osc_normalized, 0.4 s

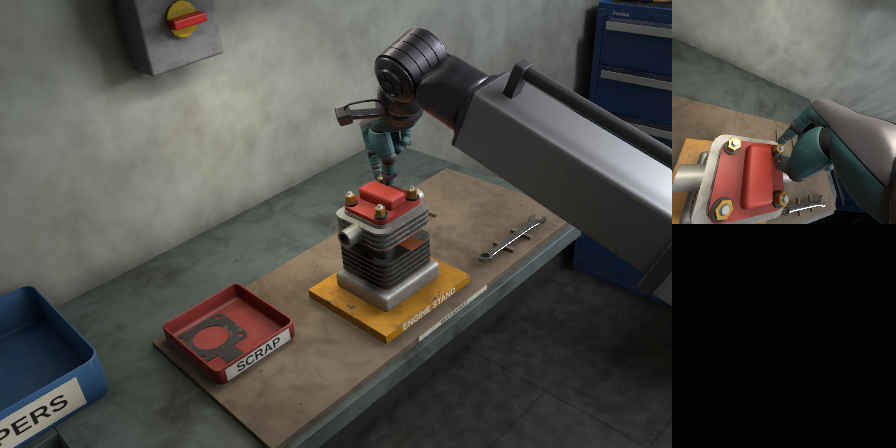R 788 192 195, 0 0 -100, 97 -26 0, 0, tips 11 34 121, 17 62 122, 7 32 77, -8 29 70, -17 30 61. Base. Camera 30 644 658, 77 -37 -52, -49 -86 -11

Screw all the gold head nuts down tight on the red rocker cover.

[0.000, 0.000, 0.000, 0.000, 0.000, 0.000, 0.79, 0.017, -0.042, 0.004, -0.010, 0.041, 0.007, 0.000, 0.016, 0.048, 0.000, 0.005, 0.026, -0.002, 0.006, 0.029, 0.000, 0.000, 0.000]
